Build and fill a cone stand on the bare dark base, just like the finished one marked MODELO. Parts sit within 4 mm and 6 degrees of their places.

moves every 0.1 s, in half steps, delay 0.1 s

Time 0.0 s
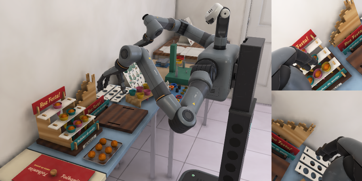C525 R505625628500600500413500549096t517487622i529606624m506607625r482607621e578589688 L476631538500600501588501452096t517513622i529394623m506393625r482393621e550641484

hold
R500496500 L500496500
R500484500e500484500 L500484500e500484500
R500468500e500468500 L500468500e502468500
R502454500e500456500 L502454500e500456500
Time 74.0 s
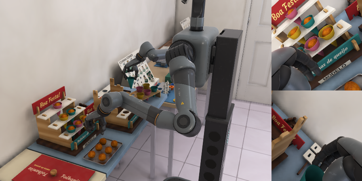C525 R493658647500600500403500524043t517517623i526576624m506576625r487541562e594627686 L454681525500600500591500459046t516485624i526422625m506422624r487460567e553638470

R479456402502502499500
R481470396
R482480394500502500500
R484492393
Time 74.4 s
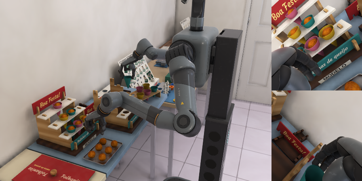C525 R489651625500600501403500526043t517517623i526576624m506576625r487541562e574633678 L454681525500600500591500459046t516485624i526422625m506422624r487460567e553638470

R488502392e420516445
R492514391e429516442
R495524394498502501500e440518436
R499534399e453518436
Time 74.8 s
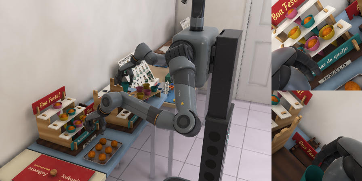C525 R487653602500600500404500527043t517517623i526576624m506576625r487541562e559637666 L454681525500600500591500459046t516485624i526422625m506422624r487460567e553638470

R502540406500502500500
R505542422
R507538440
R506532462498500501500
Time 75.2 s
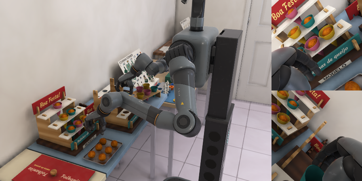C525 R488662584500600501404500528043t517517623i526576624m506576625r487541562e553640654 L454681525500600500591500459046t516485624i526422625m506422624r487460567e553638470

R505522477
R503512490
R501504497
hold
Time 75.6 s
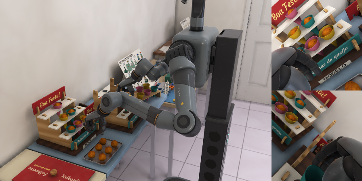C525 R488665581500600500404500528043t517517623i526576624m506576625r487541562e553641652 L454681525500600500591500459046t516485624i526422625m506422624r487460567e553638470

hold
R500512500503502501500
R500526500
R502540499503500503500
R503550501503500503500e508502506
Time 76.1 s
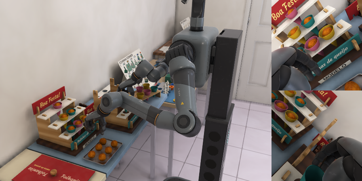C525 R488669581499600502404499529043t517517623i526576624m506576625r487541562e554642652 L454681525500600500591500459046t516485624i526422625m506422624r487460567e553638470

R501550502
R498540501 L500500500
R500530500
R500518500t500503500r500500499
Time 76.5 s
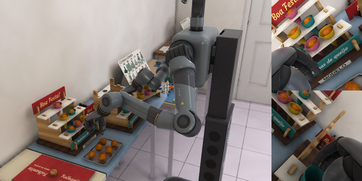C525 R488678581498600503404498529043t517517623i526576624m506576625r487541562e556643653 L454681525500600500591500459046t516485624i526422625m506422624r487460567e553638470

R502510499t500501500i500499500m500499500r500500499
Rt500499500i500501500m500501500r500500501
Rt500499500i500502500m500502500r500500501
Rt500498500i500503500m500502500
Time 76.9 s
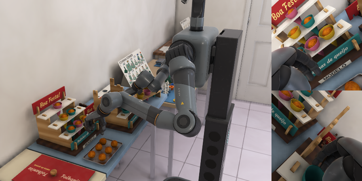C525 R488680581498600503404497529045t517515623i526577624m506577625r487541562e556643653 L454681525500600500591500459046t516485624i526422625m506422624r487460567e553638470

Rt500497500i500503500m500503500
Rt500496500i500504500m500504500
Rr500499502
Rr500499503
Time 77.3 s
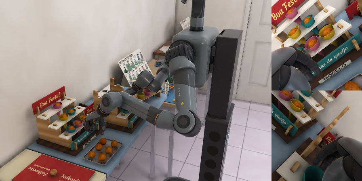C525 R488680581498600503404497529052t517512623i527581624m506581625r487541562e556643653 L454681525500600500591500459046t516485624i526422625m506422624r487460567e553638470

Rr500499503
Rr500500502
hold
Rr500500501
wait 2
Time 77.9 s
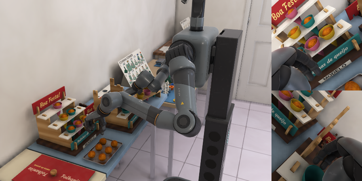C525 R488680581498600503404497529054t517511623i527582624m506582625r487540566e556643653 L454681525500600500591500459046t516485624i526422625m506422624r487460567e553638470

R500484500
R501466504i500501500m500501500
R503450516
R505444534e501486527
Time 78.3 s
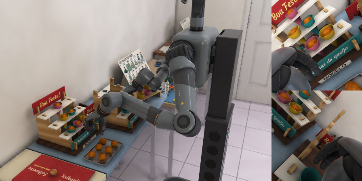C525 R489674583498600503404497529055t517511623i527582624m506583625r487540566e556643653 L454681525500600500591500459046t516485624i526422625m506422624r487460567e553638470

R513448563499498498500e518482551
R520456588e539480571
R523470602e559478579
R524480608500498500500e572474579
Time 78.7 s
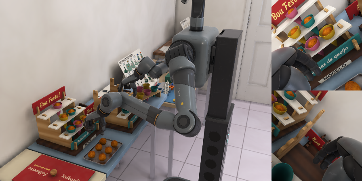C525 R492664600499600502404498528055t517511623i527583624m506583625r487540566e563638667 L454681525500600500591500459046t516485624i526422625m506422624r487460567e553638470

R524492608e582470578
R524500608499498498500e588464571
R524508606e594456563
R524512606e595448556
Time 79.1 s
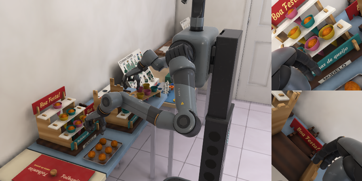C525 R498664623499600501403499526055t517511623i527583624m506583625r487540566e582631683 L454681525500600500591500459046t516485624i526422625m506422624r487460567e553638470

R524518606500500500500
R524522606500498500500
R523528604
R523532604497500499500
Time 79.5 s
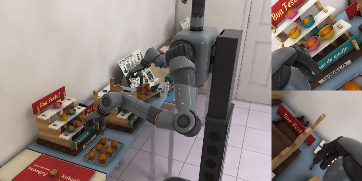C525 R503669646500600501403499525055t517511623i527583624m506583625r487540566e602618691 L454681525500600500591500459046t516485624i526422625m506422624r487460567e553638470

R522536600e560434515
R519536593500498500500
R517534579
R516532564
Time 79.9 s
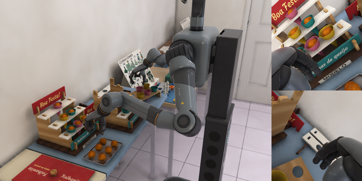C525 R507676665500600500403500524055t517511623i527583624m506583625r487540566e612606693 L454681525500600500591500459046t516485624i526422625m506422624r487460567e553638470

R512524547
R506516530
R503508514
hold
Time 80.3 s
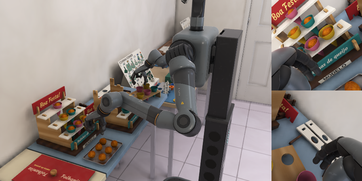C525 R509680673500600500403500524055t517511623i527583624m506583625r487540566e615604693 L454681525500600500591500459046t516485624i526422625m506422624r487460567e553638470

R500500500
hold
R500502500
R499510498
R499520498
R500528500
